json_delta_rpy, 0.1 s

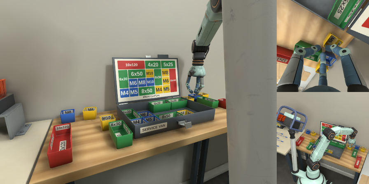R 439 -271 89, 0 1 -100, 100 -6 0, 16, tips 0 -16 147, 13 8 146, -14 8 147. Base. Camera -134 351 268, 89 -40 -23, -41 -91 0

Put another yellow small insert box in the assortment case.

{"arm": {"position": {"x": 10.0, "y": -1.4, "z": -0.3}, "rotation": {"roll": -0.1, "pitch": -0.1, "yaw": -0.2}}}
